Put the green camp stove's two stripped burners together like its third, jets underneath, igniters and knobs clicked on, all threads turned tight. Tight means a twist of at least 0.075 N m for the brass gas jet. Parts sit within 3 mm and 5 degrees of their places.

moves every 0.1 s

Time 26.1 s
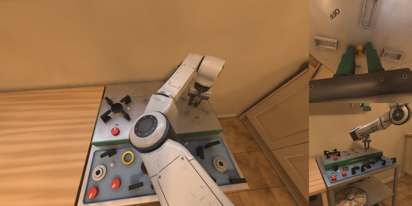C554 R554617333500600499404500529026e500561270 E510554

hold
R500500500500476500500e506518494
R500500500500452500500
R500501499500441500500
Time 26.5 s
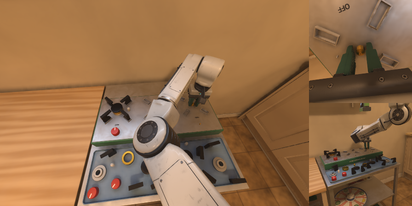C554 R554617333500600499400500496026e502566269 E510554

R500500500500441500500e506513496
R500500500500443500500
R500500500500444500500
R500499500500444501500
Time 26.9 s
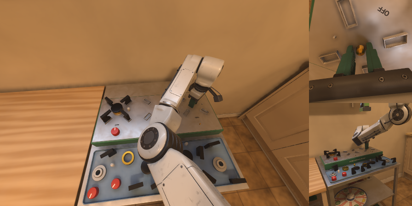C554 R554617333501600500437501423026e504571267 E510554

R500499500500442501500
R501500500500441500500
R500500499500441500500e509514496
R500500500500441500500
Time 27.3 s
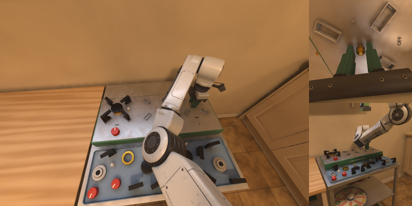C554 R554617333500600500517500401026e507576266 E510554

R500500500500440500500
R500499500500442500500e512512496
R500500499500445500500
R500500499499446500500e503502500
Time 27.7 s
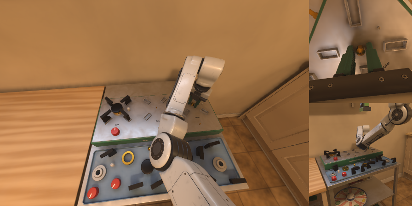C554 R554617333500600501585500447026e512581264 E510554

R500500500499446500500e498497502
R499499500500446501500e498497502
R500500500500446500500e501500500
R500499500500446500500e501500500
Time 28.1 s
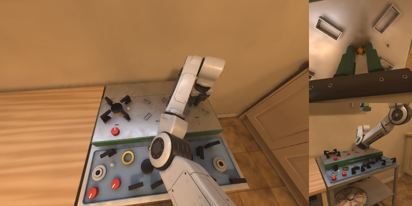C554 R554617333499600500599501514026e512580265 E510554

R501500500500446500500e499498501
R501500499500446500500
R500499500500446500500e500500500
R500499500500447500474
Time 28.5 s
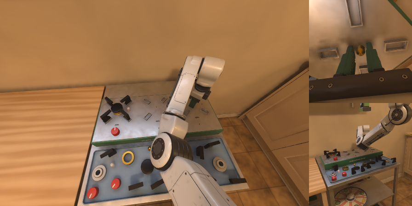C554 R554617333500600500552500586026e512580265 E510554

R499499500500464500500e499499500
R501500499500485500500
hold
hold
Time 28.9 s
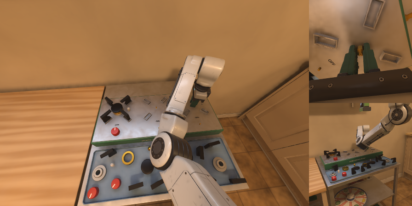C554 R554617333499600500521500598016e512580265 E510554

hold
R500500499500502500500
R500500499500520500500e493493502
R500500499500543500500
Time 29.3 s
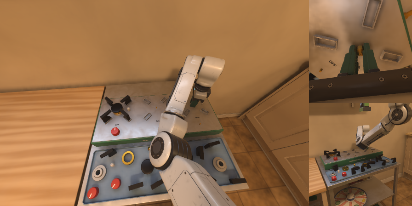C554 R554617333500600500532500595016e511579265 E510554

R500500499500557500500
R500500499500560500500
R500500499500561500500
R500500499500561500500e492488504
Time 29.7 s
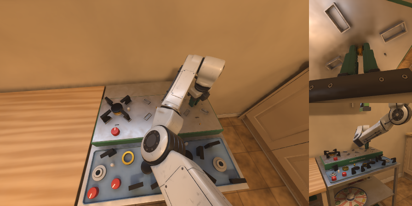C554 R554617333500600501592500539016e506573267 E510554

R500500499500561500500
R500500499500561500500
R500500499500561501500
R500500499500561501500e495490503
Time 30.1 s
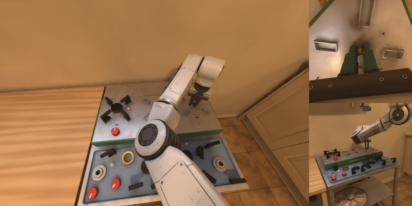C554 R554617333500600501593500464016e502567268 E510554

R500500499500561500500
R499500499500560500500
R499500499500560500500
R499500499500561500500e497492502
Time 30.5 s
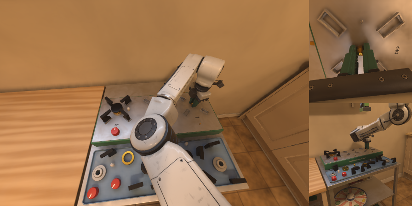C554 R554617333501600500521500402016e500562270 E510554

R499500500500561500500e499498500
R499499500501560500500e500500500
R499499500501560500500e500500500
R499499500501560500500e500500500
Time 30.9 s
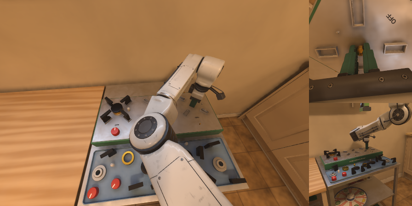C554 R554617333500600500438500422016e500562270 E510554

R500499500501560500500e500500500
R500499500500559500500e500500500
R500499500500542500500
R500499500500519500500
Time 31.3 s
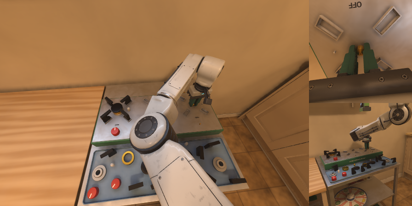C554 R554617333500600500401500487017e500562270 E510554

hold
hold
hold
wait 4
R500498499500520500500e505514496
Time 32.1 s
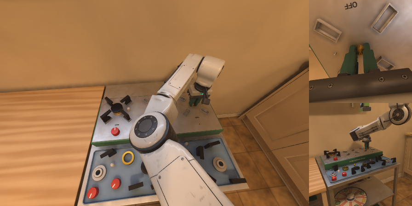C554 R554617333500600500400500494017e500562270 E510554

R500498499500537500500e506516495
R500499499500529499500
hold
R500499500500503500500
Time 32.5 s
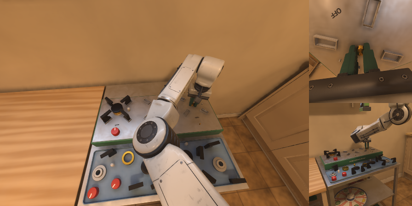C554 R554617333500600499403500526017e502566269 E510554

hold
R500499500500501500510
hold
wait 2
R500499500500501500500
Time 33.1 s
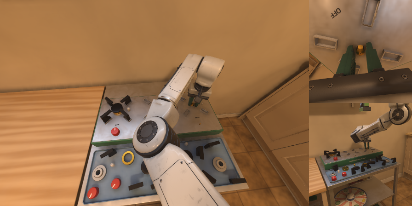C554 R554617333500600500404500526027e502566269 E510554

hold
R500498499
R499485498500499500500
R496471495500495500505
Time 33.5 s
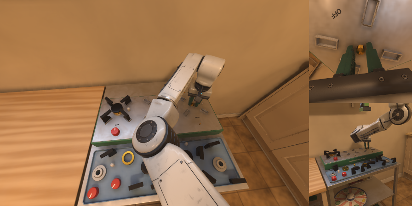C554 R554615333500600499404500526027e501564269 E510554

R485467486500479500500
R474472476500463501500e477505483
R469481471500455501500e476514476
R470489471500453500500e479518474
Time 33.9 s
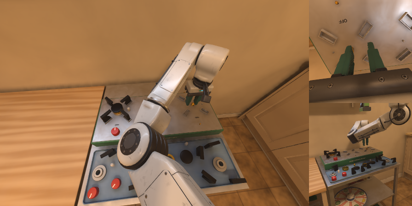C554 R545603324500600500402500482032e493565263 E510554

R470494472500453500500e482520473
R471497472499453500500
R472500473499452500500e484515473
R473502474499452500500e481508473
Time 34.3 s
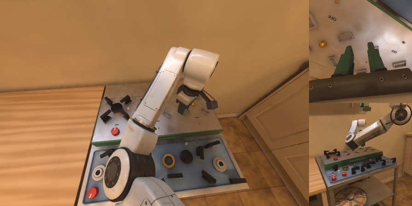C554 R532601313500600500436500423032e485573251 E510554

R474503475499453500500e480504473
R474503476500453500500e481503472
R475505476500453501500e483505471
R475506476499453500500e485506471
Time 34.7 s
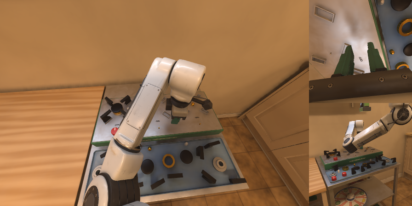C554 R521603302500600501500501400032e477575239 E510554

R475508476499453500500e487507469
R474509475499453500500e489508467
R474511475499453500500e492510466
R474513475500452500500e493511464
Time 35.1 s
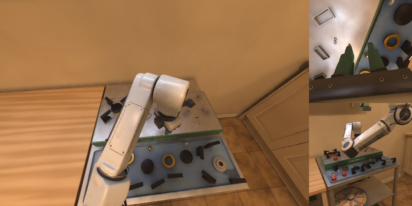C554 R510607292500600500564500423032e472579224 E510554

R474516475500452500500e489503462
R474521475499453500500e489500460
R474528476499454500500e494503460
R477534478500457500500e502511461
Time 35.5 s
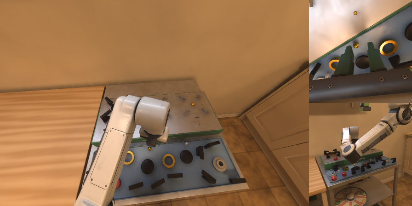C554 R499617281500600500598500482032e469581207 E510554

R485532485500472500500
R493526493500488500500
R497515497
R499505499
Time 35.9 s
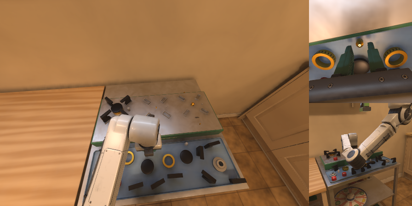C554 R495628277500600500600500509032e472586199 E510554

hold
R500500500500500500500
R500501500
R500508500
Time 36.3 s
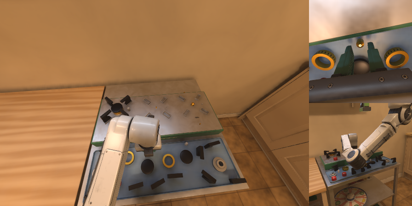C554 R495628277500600500600500509032e472586199 E510554

R500514500
R500515500
R500511500
R501506500
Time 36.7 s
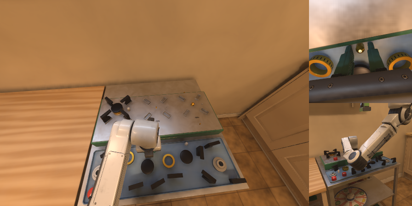C554 R495634277500600500600500509032e473588197 E510554

hold
hold
R500499500500500500469
hold
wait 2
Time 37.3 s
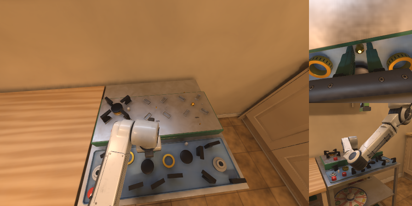C554 R495634277500600500600500509023e473588197 E510554

hold
hold
hold
hold
R500481501500493500500
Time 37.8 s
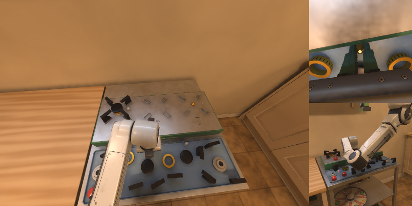C554 R495634277500600500600500509017e473588197 E510554

R500462504500485500500e489486512
R502454510499472500500e487482522
R503455517499459500500e493486531
R505460524500452500500e495485536
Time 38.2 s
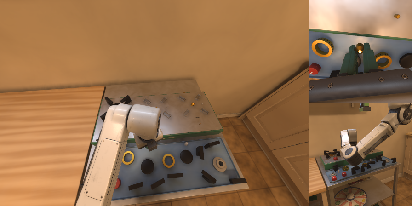C554 R495617281500600500589500546017e470582206 E510554

R505466529500451500500e492477537
R506473533500450500500e497480539
R506479536500450500500
R507485538500450500500
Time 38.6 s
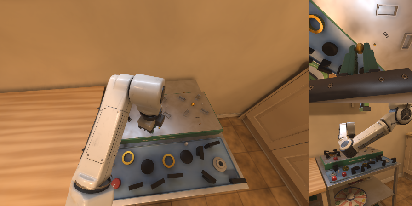C554 R498605295500600499536500593017e469575223 E510554

R507489539500449500500
R507494541500449501500e515494537
R508499543501450501500e514489536
R508505547501450501500e515488535
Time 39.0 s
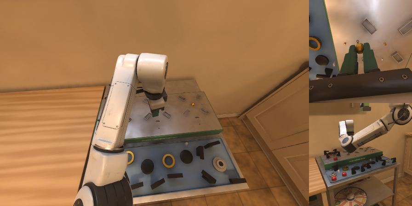C554 R501602312500600499463501593017e475572239 E510554

R508512548501452500500e520492535
R506522538501464500500
R503527524501480501500
R501522511501491501500
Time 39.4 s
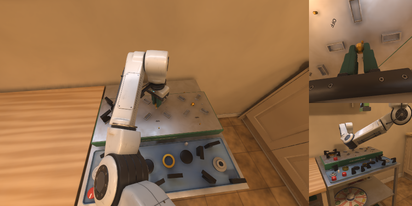C554 R503610328500600499422501562017e483571250 E510554

R501512504
R499505500
hold
hold
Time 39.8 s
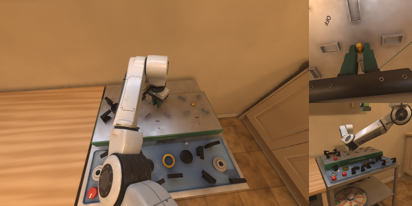C554 R504613329500600500420500560017e484572250 E510554

R500499500
hold
R500501500
R500504500
R500506500
R501506500
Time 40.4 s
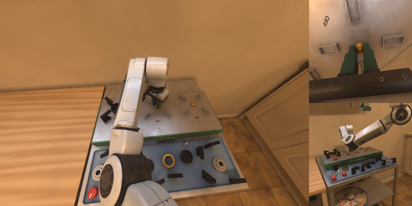C554 R504614329500600500420500560017e484573250 E510554

R501507499
R500507499
hold
R500501500
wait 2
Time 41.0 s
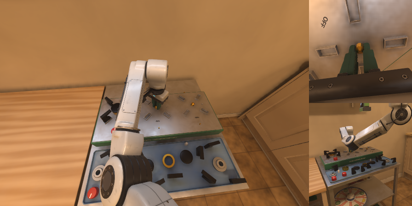C554 R504617329500600500420500560017e484574250 E510554

R501501499500524500500
R502501498500547500500
R502501498500557500500
R501501497500557500500
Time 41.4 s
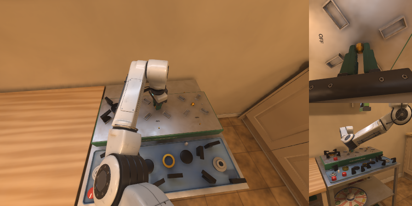C554 R504617328500600500462500593017e482571249 E510554

R500501497500557500500
R500501497500558500500
R500501498500558500500e495494499
R499501498500557500500e500502498
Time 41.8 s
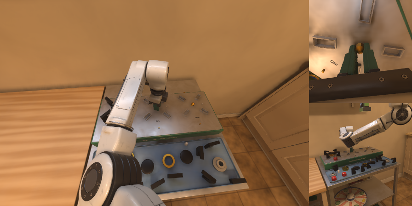C554 R504617327500600500544500590017e479566249 E510554

R499501498500557500500
R498501498500558500500e498499498
R498501499500558500500e499500499
R498501499500557500500
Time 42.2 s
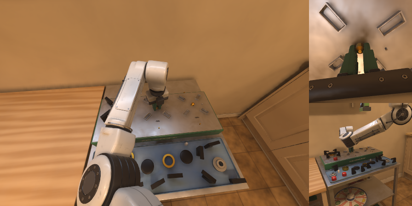C554 R503617327500600500596500528017e478566248 E510554

R498501500500557500500e499499500
R498500501500557500500e500500500
R498500501500557500500e501501500
R498500502500558500500e501500501
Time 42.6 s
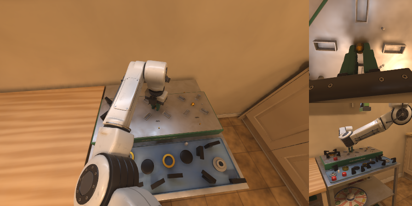C554 R502617327500600500585500447017e477566248 E510554

R499500502500558500500e502502501
R499500502500557500500e501501501
R500500503500557500500e502501502
R500500503500557500500e502500502
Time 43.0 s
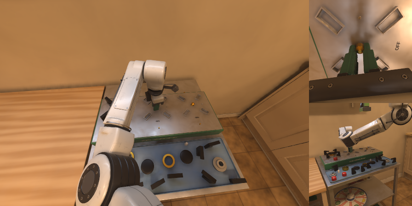C554 R501617328500600500518500402017e478566249 E510554

R501500503500557500500e503503501
R501500502500557500500e502501502
R502500502500558500500e503503502
R502500502500558500500
